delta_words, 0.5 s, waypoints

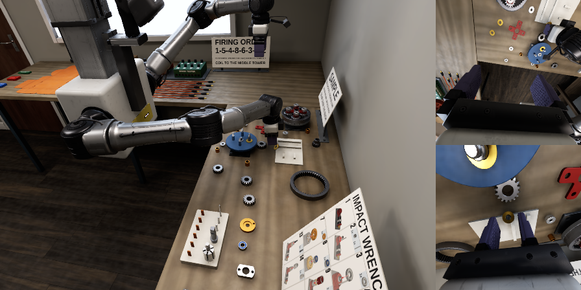R 179 670 893, 11 99 8, 18 -10 98, 36. L 148 358 1098, 0 100 0, -22 0 -98, 94. Base. Camera 727, -5 61 79, 100 8 0

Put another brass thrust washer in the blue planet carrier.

R right 1 down 36 away 2 tipnear 1 L right 0 B500500500
